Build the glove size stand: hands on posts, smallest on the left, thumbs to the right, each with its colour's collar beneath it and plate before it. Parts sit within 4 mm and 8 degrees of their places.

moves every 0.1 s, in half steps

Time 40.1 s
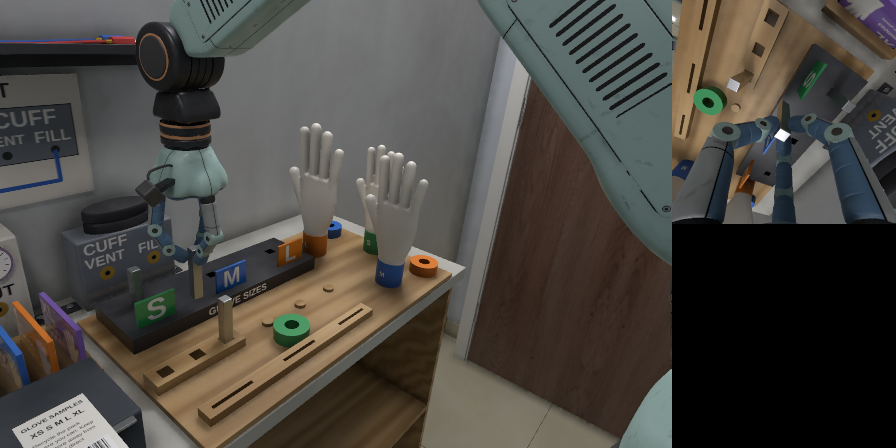C524 R456574390501600499424501565012t500486645i512507645m488507645e519472349

R491504601
R499506590
R503512569503502501500
R505512543
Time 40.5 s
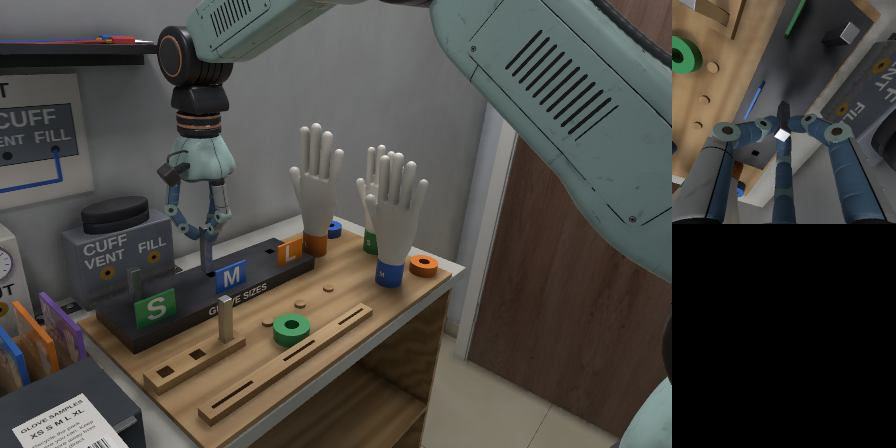C524 R454576412501600500424501565012t500486645i512507645m488507645e516482359

R503506519
hold
hold
R499506498497498499500
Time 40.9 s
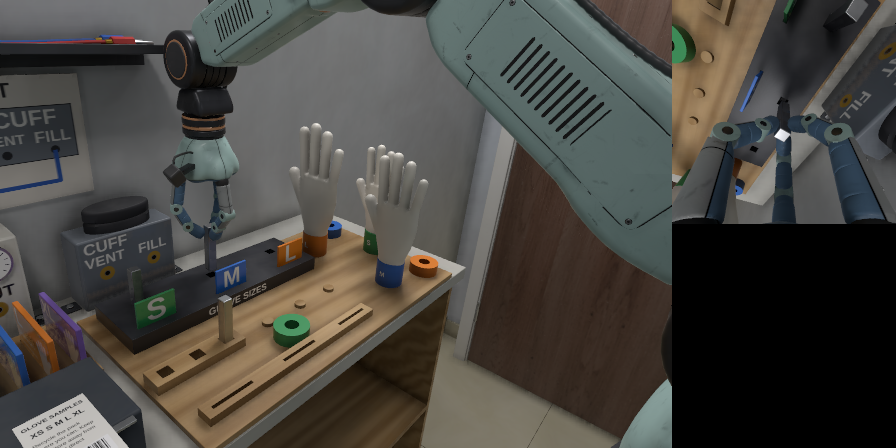C524 R455577414501600500424500565012t500486645i512507645m488507645e516483360

R499510498496496497500
R500512500
R500510500
R500510500
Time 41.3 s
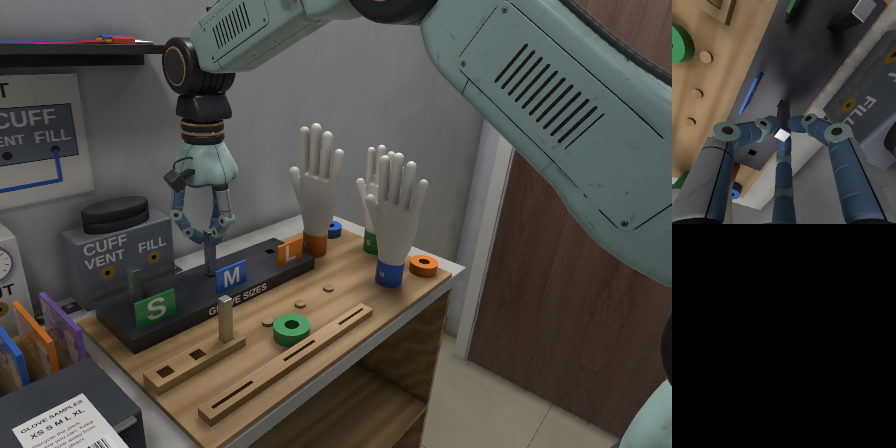C524 R455580414502600499423502564012t500486645i512507645m488507645e515485361

R500510500
R500508500
hold
hold
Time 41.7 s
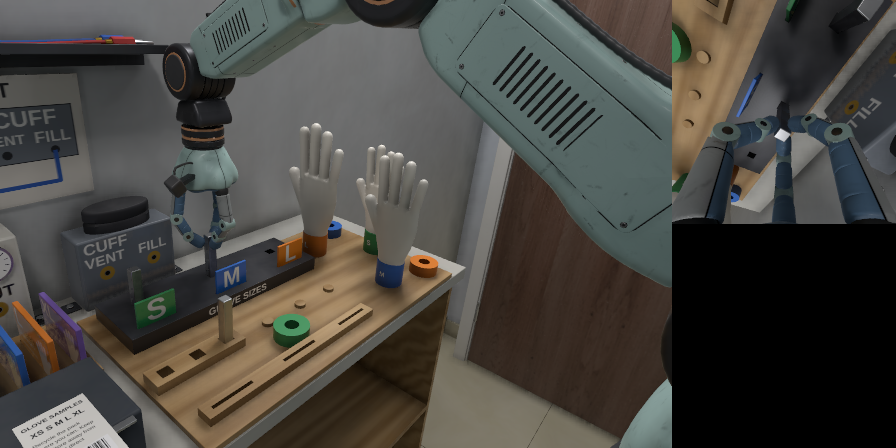C524 R455581414502600499423502564012t500486645i512507646m488507645e515485361

hold
R500508500t500510495i486494492m514493493
R500514500t500508496i489495494m511495494
R500516500t500503499i496498498m504498498
R500514500t500499500i501500500m499500500
